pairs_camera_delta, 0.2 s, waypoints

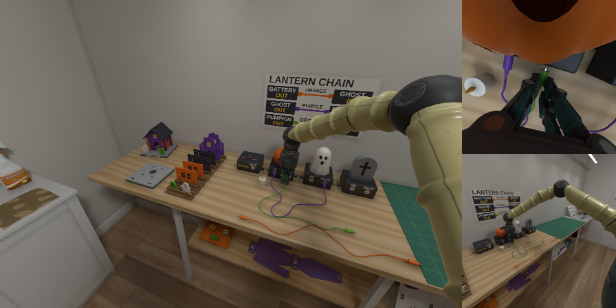R 271 122 937, 0 87 49, 93 19 -32, 12. Base. Camera 613, 0 -87 -49

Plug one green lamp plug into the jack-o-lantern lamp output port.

position x=+3 y=-4 z=+6 rotation rx=+0.1 ry=+0.0 rz=-0.1 grip=-12 | base forward=+0 left=+0 turn_left=+0.0
